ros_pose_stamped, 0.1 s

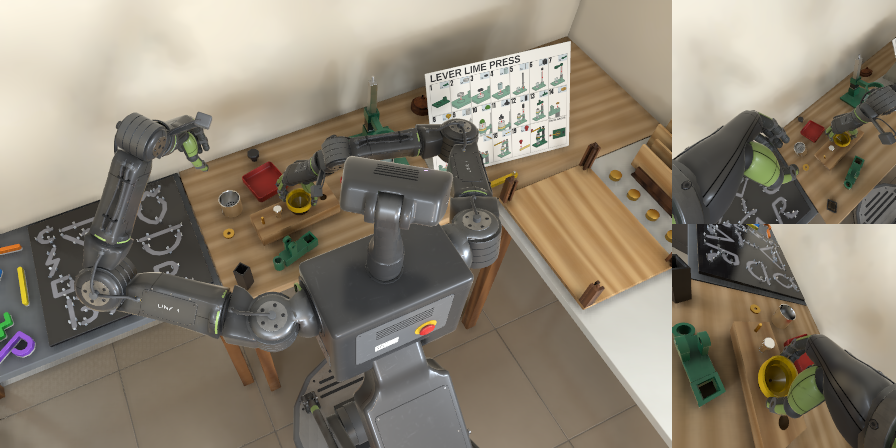R 452 19 80, -1 0 -100, 66 75 0, 61, tips 15 9 124, 24 86 126, 6 86 125, -10 41 57, -21 41 52. L 399 226 411, -6 -25 -97, -96 26 -1, 35, tips 16 -21 125, 21 -72 125, 5 -72 125, -13 -72 122, -27 -75 109. Base. Camera -429 274 1309, 52 -21 -83, -41 -91 -3
right_pose: {position: {x: 0.4521, y: 0.0190, z: 0.0796}, orientation: {x: -0.355, y: -0.935, z: 0.001, w: 0.004}}
right_gripper: {position: 0.0613}
right_thumb: {thumb_x: 0.0155, thumb_y: 0.0095, thumb_z: 0.1245}
right_index: {index_x: 0.0238, index_y: 0.0860, index_z: 0.1256}
right_middle: {middle_x: 0.0063, middle_y: 0.0855, middle_z: 0.1251}
right_ring: {ring_x: -0.0095, ring_y: 0.0412, ring_z: 0.0572}
right_little: {little_x: -0.0214, little_y: 0.0406, little_z: 0.0521}
left_pose: {position: {x: 0.3986, y: 0.2263, z: 0.4111}, orientation: {x: 0.601, y: -0.789, z: 0.082, w: 0.101}}
left_gripper: {position: 0.0354}
left_thumb: {thumb_x: 0.0156, thumb_y: -0.0214, thumb_z: 0.1246}
left_index: {index_x: 0.0209, index_y: -0.0719, index_z: 0.1251}
left_middle: {middle_x: 0.0045, middle_y: -0.0716, middle_z: 0.1254}
left_ring: {ring_x: -0.0128, ring_y: -0.0720, ring_z: 0.1215}
left_little: {little_x: -0.0274, little_y: -0.0748, little_z: 0.1087}
base: {forward: 0.0000, left: 0.0000, turn_left: 0.000}

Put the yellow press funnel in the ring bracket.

right_pose: {position: {x: 0.4545, y: 0.0061, z: 0.1143}, orientation: {x: -0.353, y: -0.936, z: 0.001, w: 0.004}}
right_gripper: {position: 0.0464}
right_thumb: {thumb_x: 0.0165, thumb_y: 0.0385, thumb_z: 0.1194}
right_index: {index_x: 0.0225, index_y: 0.0711, index_z: 0.1246}
right_middle: {middle_x: 0.0062, middle_y: 0.0703, middle_z: 0.1222}
right_ring: {ring_x: -0.0101, ring_y: 0.0417, ring_z: 0.0566}
right_little: {little_x: -0.0211, little_y: 0.0407, little_z: 0.0521}
left_pose: {position: {x: 0.3984, y: 0.2265, z: 0.4111}, orientation: {x: 0.601, y: -0.789, z: 0.082, w: 0.101}}
left_gripper: {position: 0.0359}
left_thumb: {thumb_x: 0.0155, thumb_y: -0.0215, thumb_z: 0.1247}
left_index: {index_x: 0.0210, index_y: -0.0728, index_z: 0.1253}
left_middle: {middle_x: 0.0045, middle_y: -0.0718, middle_z: 0.1255}
left_ring: {ring_x: -0.0127, ring_y: -0.0718, ring_z: 0.1219}
left_little: {little_x: -0.0273, little_y: -0.0748, little_z: 0.1087}
base: {forward: 0.0000, left: -0.0001, turn_left: 0.000}
